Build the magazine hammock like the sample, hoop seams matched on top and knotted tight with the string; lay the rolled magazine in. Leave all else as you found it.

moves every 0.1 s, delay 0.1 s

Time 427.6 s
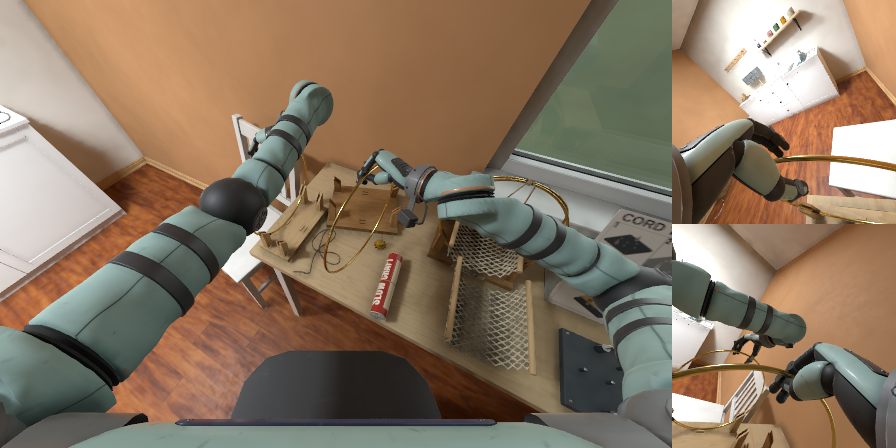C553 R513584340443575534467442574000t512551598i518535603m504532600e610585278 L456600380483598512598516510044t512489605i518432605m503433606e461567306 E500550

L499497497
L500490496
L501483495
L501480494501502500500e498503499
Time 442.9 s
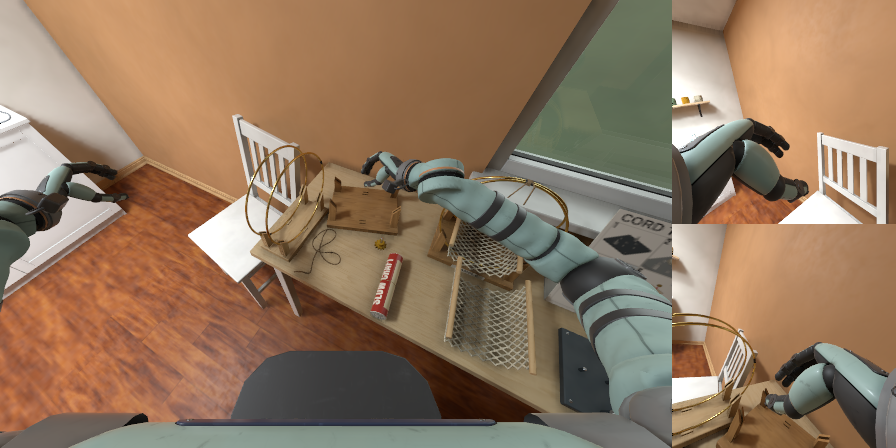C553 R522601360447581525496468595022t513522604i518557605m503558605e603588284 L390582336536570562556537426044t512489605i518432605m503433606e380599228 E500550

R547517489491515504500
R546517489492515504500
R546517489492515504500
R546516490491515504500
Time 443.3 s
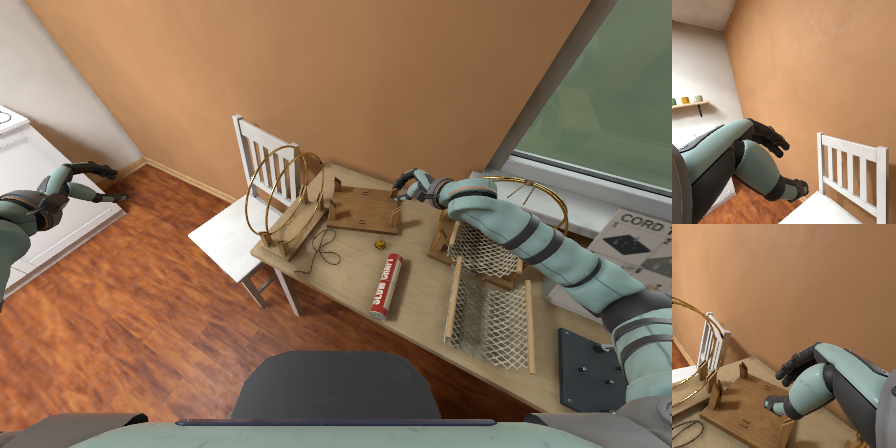C553 R542609356448581527520480596024t513521604i517558605m503558605e613590272 L390582337536570562556537426044t512489605i518432605m503433606e380599228 E500550

R545516490491515504500
R544515490492514503500
R541514490493513503500e514492480
R532512492494511503500
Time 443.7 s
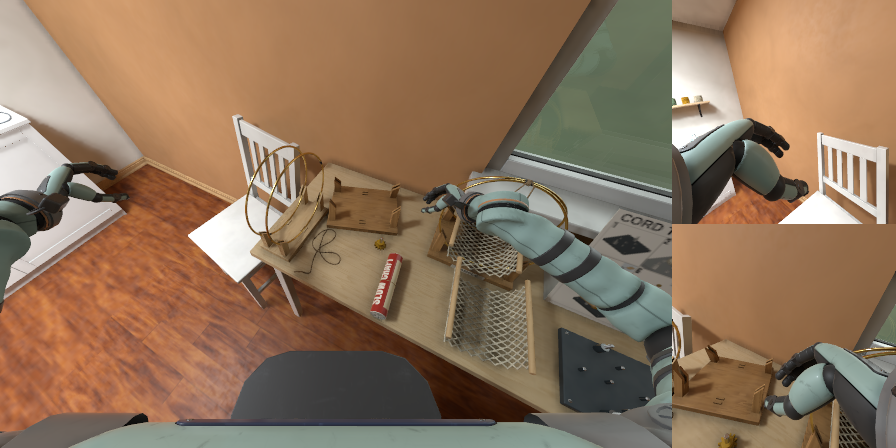C553 R562616352449581528541494591024t513521604i517558605m503558605e620588260 L390582337536570562556537426044t512489605i518432605m503433606e380599228 E500550

R523508494496508502500
R512503496498504500500
hold
hold
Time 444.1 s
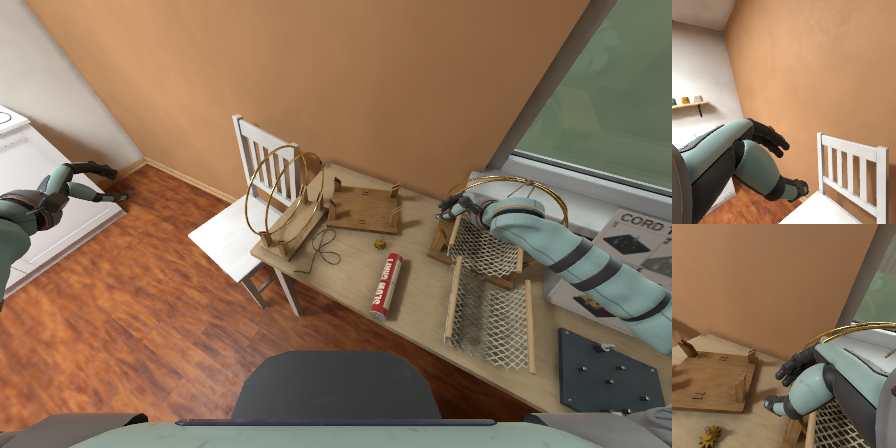C553 R570620350450581529550500587024t513521604i517558605m503558605e623586255 L389582337536570562556537426044t512489605i518432605m503433606e380599229 E500550

R500499499500500500500
B501501500
R500498499 B506508502
B514520504
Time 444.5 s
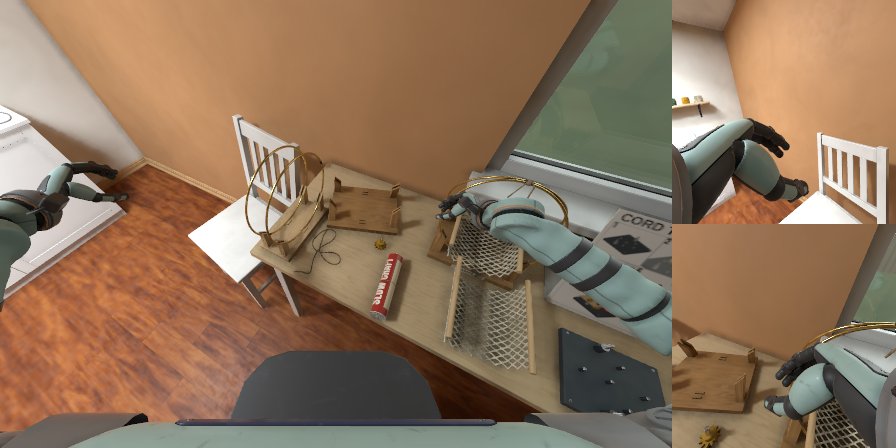C553 R570620350450581529550500587024t513521604i517558605m503558605e623586255 L389582337536570562556537426044t512489605i518432605m503433606e380599229 E500550

B521531506
B524534507
B522530507
B514519504
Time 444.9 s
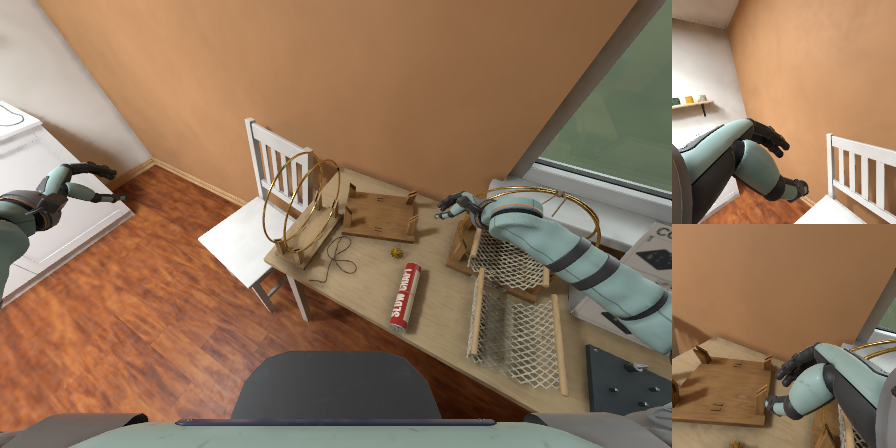C553 R570619350450582529550500587024t513521604i517558605m503558605e625586254 L389583337536570562557537426044t512489605i518432605m503433606e382598227 E500550

hold
hold
hold
R501499499
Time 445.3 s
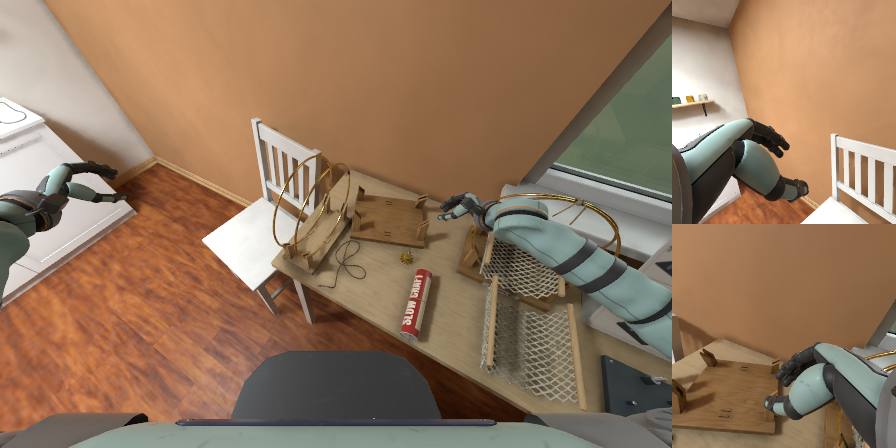C553 R571619349450581529550500587024t513521604i517558605m503558605e624586254 L391582336535570563556538426044t512489605i518432605m503433606e380599228 E500550

hold
hold
hold
hold
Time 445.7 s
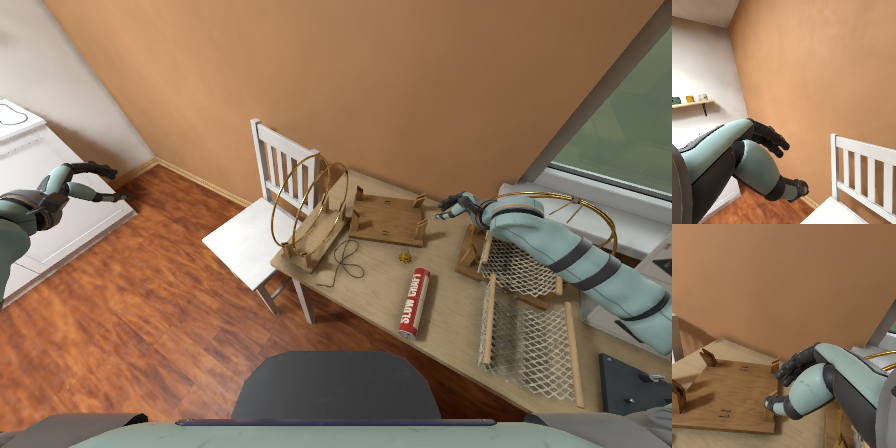C553 R570620350450582529550500587024t513521604i517558605m503558605e624586255 L390583337536570562557537426044t512489605i518432605m503433606e381598228 E500550

hold
hold
R501501499 L501500499
R499507501e497515499 L499508501e495501498
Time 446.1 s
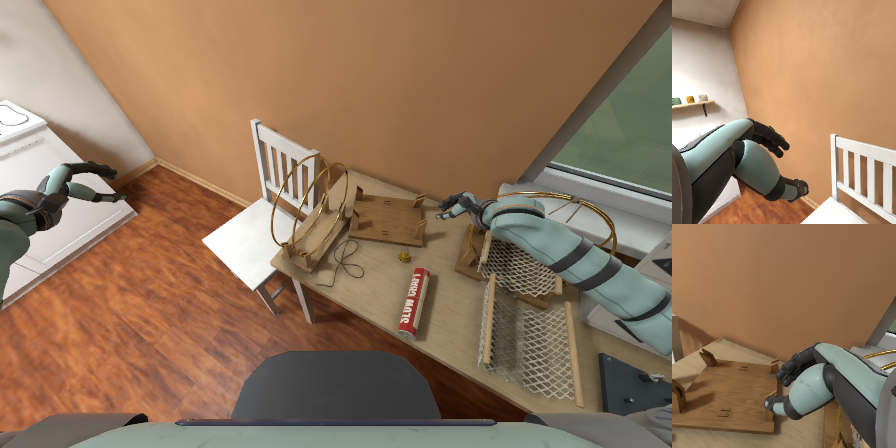C553 R570619350450581529550500587024t513521604i517558605m503558605e623586256 L389582337536570562556537426044t512489605i518432605m503433606e380599229 E500550

R499515500e495528498 L499516501e491505496
R499523499e495534498 L499522500e492511496
R500525500500500500500e495535498 L500524499500500500500e495514495
R501524499e495533498 L501524499e496515496
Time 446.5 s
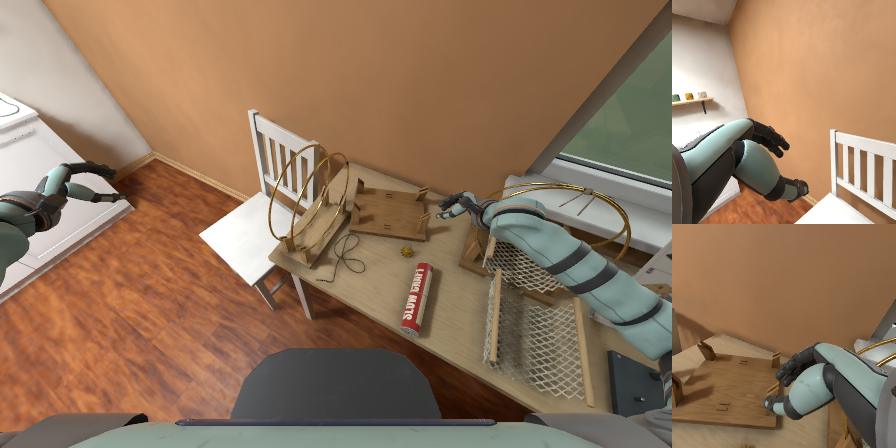C554 R570621347450582528550500587024t513521604i517558605m503558605e621589252 L389583334536570562556537426044t512489605i518432605m503433606e378594224 E500550

R501521499e497529499 L501521499e497515498
R500518499e498526500 L500517498500500500500e497514499
R500516499e499525500 L500516498e496513499
R500514499e499526500 L501515499e496513499
